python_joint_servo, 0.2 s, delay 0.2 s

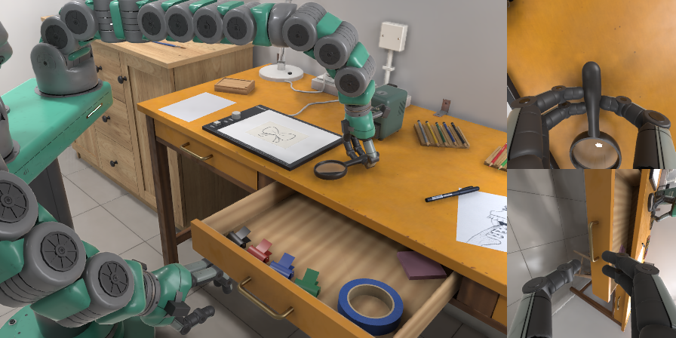R joints 24 18 25 21 24 19 -132, 605 -438 109, 49 62 -62, 38 48 79, 30, tips 0 -24 145, 12 23 147, -12 23 146. L joints -6 29 -6 0 -10 29 136, 875 51 114, 18 14 -97, 45 -89 -5, 15, tips 0 17 128, 12 -17 130, -12 -12 130. Camera 741 -971 665, -11 86 -50, 99 13 0
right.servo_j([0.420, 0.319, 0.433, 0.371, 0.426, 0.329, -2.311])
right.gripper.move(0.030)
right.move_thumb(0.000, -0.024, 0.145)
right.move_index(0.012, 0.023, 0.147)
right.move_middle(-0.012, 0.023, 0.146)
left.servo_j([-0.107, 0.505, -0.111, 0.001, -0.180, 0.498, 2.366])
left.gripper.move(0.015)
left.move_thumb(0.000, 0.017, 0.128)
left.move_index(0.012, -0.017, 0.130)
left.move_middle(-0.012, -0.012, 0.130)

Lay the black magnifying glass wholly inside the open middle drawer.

right.move_index(0.012, 0.023, 0.146)
right.move_middle(-0.012, 0.024, 0.146)
left.servo_j([-0.093, 0.447, -0.136, 0.059, -0.121, 0.470, 2.278])
left.gripper.move(0.001)
left.move_thumb(0.000, -0.001, 0.118)
left.move_index(0.012, 0.000, 0.121)
left.move_middle(-0.012, 0.005, 0.120)
